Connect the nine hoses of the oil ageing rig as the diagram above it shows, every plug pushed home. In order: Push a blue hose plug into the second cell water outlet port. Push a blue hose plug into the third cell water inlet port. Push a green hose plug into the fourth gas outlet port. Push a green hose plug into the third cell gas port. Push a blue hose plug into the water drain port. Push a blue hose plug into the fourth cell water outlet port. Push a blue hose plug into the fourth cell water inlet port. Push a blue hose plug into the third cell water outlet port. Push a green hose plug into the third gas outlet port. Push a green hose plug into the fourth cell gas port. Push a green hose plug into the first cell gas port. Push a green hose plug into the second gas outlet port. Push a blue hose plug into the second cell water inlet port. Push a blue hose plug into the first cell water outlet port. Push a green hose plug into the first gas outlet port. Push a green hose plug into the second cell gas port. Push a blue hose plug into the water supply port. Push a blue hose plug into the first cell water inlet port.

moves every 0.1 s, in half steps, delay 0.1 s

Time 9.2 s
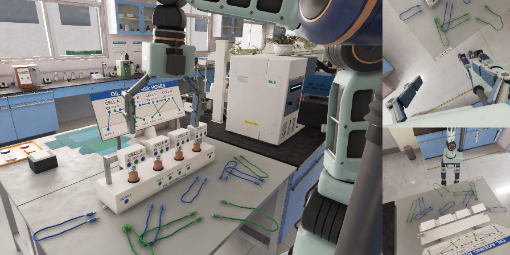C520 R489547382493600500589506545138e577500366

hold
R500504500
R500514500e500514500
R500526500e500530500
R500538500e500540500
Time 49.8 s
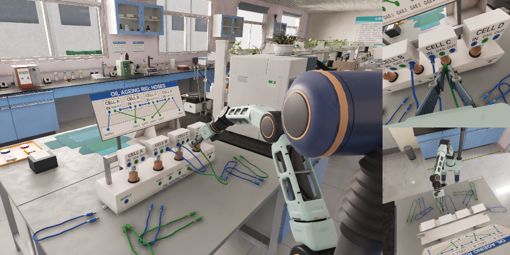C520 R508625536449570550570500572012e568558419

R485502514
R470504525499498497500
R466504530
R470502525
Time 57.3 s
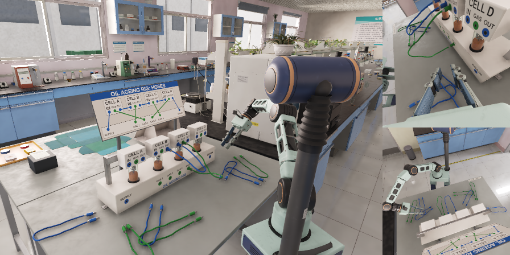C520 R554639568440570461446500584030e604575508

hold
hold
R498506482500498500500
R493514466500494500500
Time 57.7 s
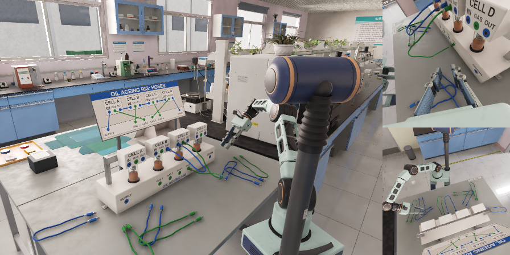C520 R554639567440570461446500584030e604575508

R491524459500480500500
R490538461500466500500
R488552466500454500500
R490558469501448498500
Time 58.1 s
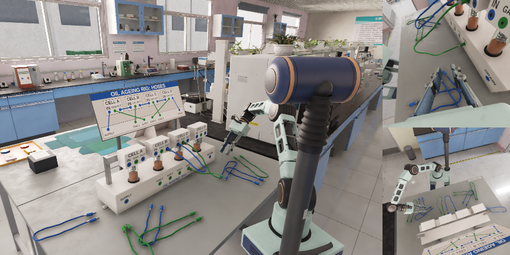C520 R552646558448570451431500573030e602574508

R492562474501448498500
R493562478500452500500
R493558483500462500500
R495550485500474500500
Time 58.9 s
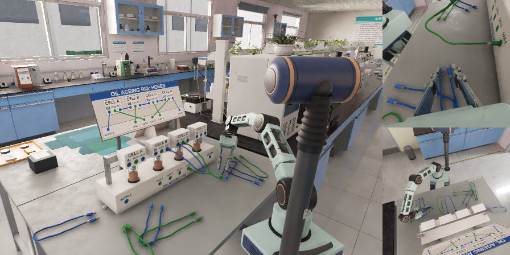C520 R549666551476570433406500534030e590591517

hold
hold
R495516502503502499500
R490534505503504499500
R489540500
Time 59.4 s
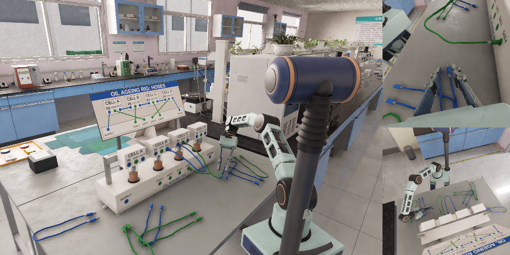C520 R549667551476571434406500535030e590591517

R493538495500502500500
R496528494
R498518495
R499508497
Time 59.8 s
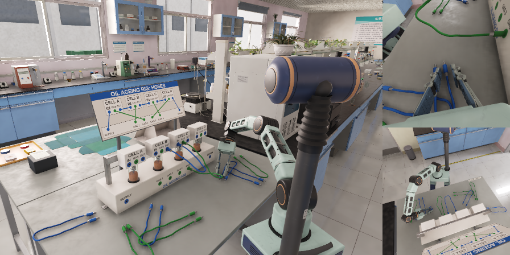C520 R547675551475571434407500536030e590594518

hold
R498508499500500500470
hold
hold
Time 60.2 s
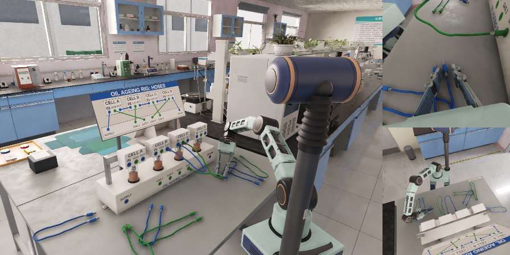C520 R547675551475571434407500536029e590594519

R498508499
hold
hold
hold
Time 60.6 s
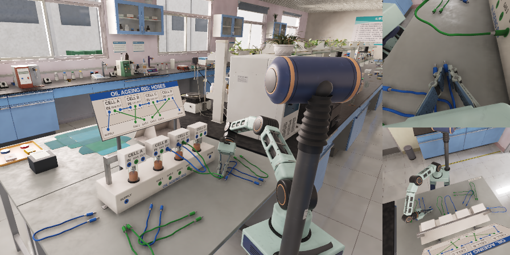C520 R547676550475571434407500536013e590594519

hold
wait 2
R500484506
R499458515503504499500
R493428521503514499500
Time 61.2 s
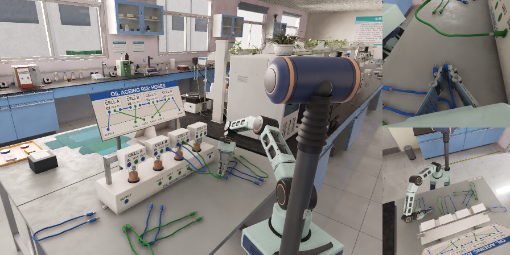C520 R547673551475571435407500536012e590594518

R485414524503528497500
R483416526503540497500
R481424523503548499500
R481426523504554501500
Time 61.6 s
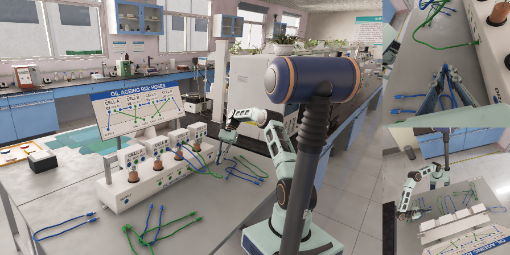C520 R544656557462574444418501557012e592585514

R481428523504554501500
R481428523504554501500e514426443
R479432524504552501500
R478434522504550501500
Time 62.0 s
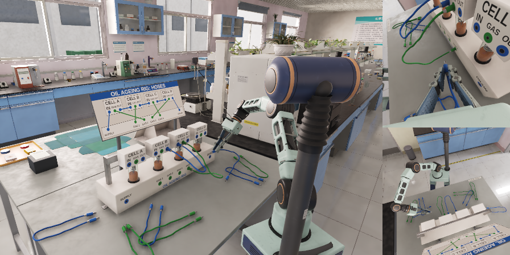C520 R540640562443575466448498585012e598569504

R480440521502546501500
R484462516502536501500
R490490509502526501500
R499522502501530503500
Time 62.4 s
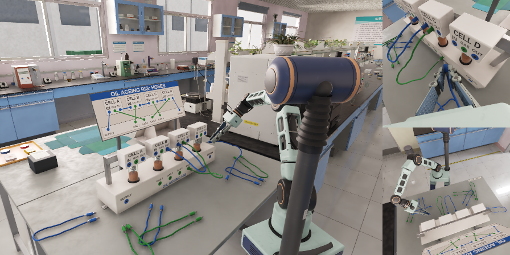C520 R536630566435575488478496598012e598556490

R510548497501538504500
R519564494501546504500
R524572493501552503500
R527574495501556503500
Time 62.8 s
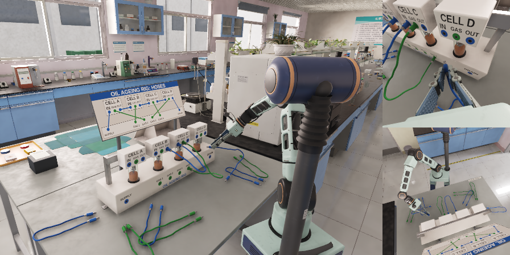C520 R538641565431572508507495600012e600551484

R529574497499556504500
R533574503499556504500
R537572509497554503500
R539562516497546503500
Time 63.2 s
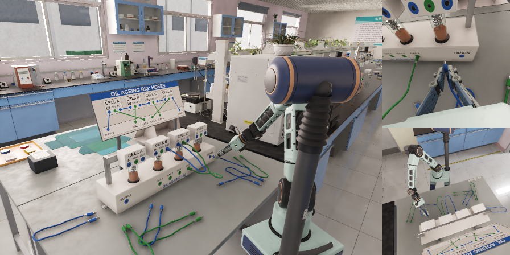C520 R545657565438570536547497588012e602548478

R535552527497534503500
R521530537497520501500
R504510542498510499500
R490500535500504500500
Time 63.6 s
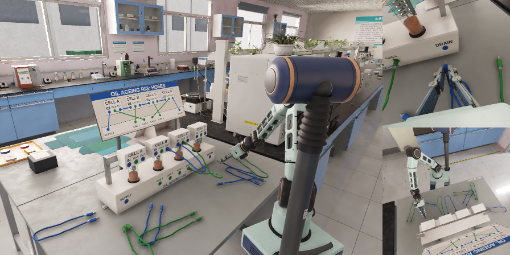C520 R551666571446570547565500576012e606551482

R483500524
R490500511
hold
hold
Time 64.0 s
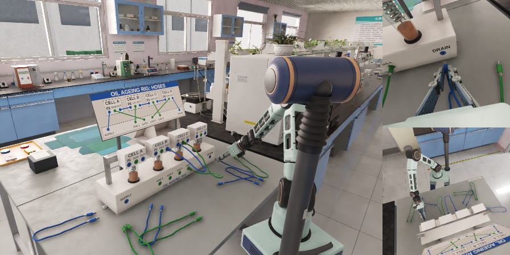C520 R548666576447570548566499575012e605553486

hold
R482500515497502501500
R469500529
R465502532498502499500
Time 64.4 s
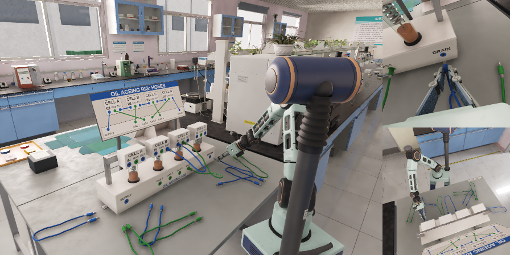C520 R546666578447570547567501574012e604554487

R472500526
R478498522
R476496521503500503500
R466496530507500505500
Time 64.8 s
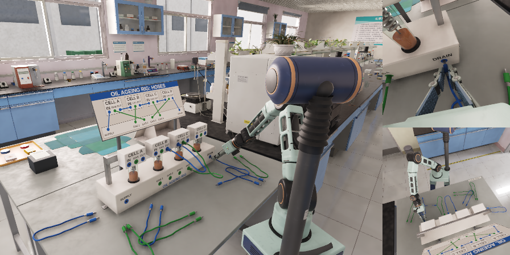C520 R542667581448572546567501574012e600556490

R455494537508500507500
R450492540508500507500
R455490537508500507500
R461490533
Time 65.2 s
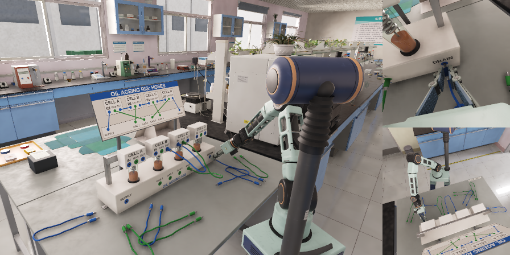C520 R540667583448571548568500574014e600557492

hold
R497502503498500499500
hold
hold
